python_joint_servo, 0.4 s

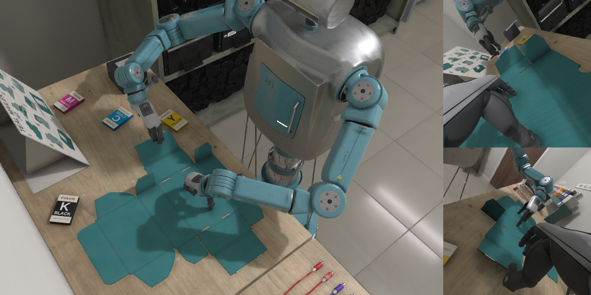R joints 56 47 -54 91 97 -69 -55, 479 -194 66, 1 7 -100, 11 99 7, 26, tips 16 19 106, 16 75 107, 6 44 75. L joints 53 26 -57 88 73 -65 -35, 479 50 15, 1 -2 -100, -17 99 -2, 66, tips 18 10 122, 15 -98 126, 6 -43 74. Torso joints 348. Base. Camera 919 648 1169, -42 -48 -77, -79 61 5
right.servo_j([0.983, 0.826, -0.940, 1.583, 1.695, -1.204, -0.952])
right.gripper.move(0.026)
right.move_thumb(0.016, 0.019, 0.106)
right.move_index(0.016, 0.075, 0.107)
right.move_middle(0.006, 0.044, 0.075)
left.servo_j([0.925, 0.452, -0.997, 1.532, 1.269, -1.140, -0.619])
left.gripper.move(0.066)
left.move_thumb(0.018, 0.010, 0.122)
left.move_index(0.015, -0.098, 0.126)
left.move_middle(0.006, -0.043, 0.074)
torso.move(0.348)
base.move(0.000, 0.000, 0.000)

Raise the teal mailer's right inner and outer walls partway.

right.servo_j([0.982, 0.827, -0.939, 1.574, 1.699, -1.208, -0.964])
right.move_index(0.016, 0.076, 0.107)
right.move_middle(0.006, 0.043, 0.075)
left.servo_j([0.914, 0.447, -1.008, 1.511, 1.262, -1.137, -0.630])
left.gripper.move(0.051)
left.move_thumb(0.018, 0.007, 0.123)
left.move_index(0.017, -0.090, 0.128)
left.move_middle(0.006, -0.043, 0.075)
base.move(0.000, 0.000, 0.001)
